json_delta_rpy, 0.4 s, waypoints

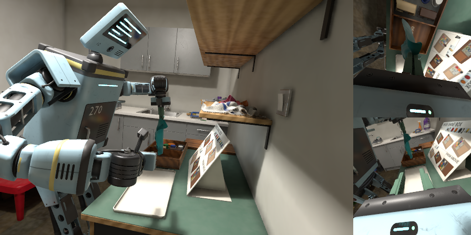R 407 -229 1020, -9 98 -17, 100 9 1, 39. L 329 269 1077, 13 0 -99, 99 1 13, 3. Base. Camera 613 -847 1259, -17 97 -15, 98 18 9

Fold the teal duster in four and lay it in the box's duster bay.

{"right": {"position": {"x": 0.0, "y": -0.2, "z": -0.1}}, "left": {"position": {"x": 5.6, "y": 0.0, "z": -44.4}, "rotation": {"roll": -0.2, "pitch": 0.7, "yaw": 0.0}, "grip": 0.00}, "base": {"forward": 0.1, "left": -0.2, "turn_left": 0.0}}
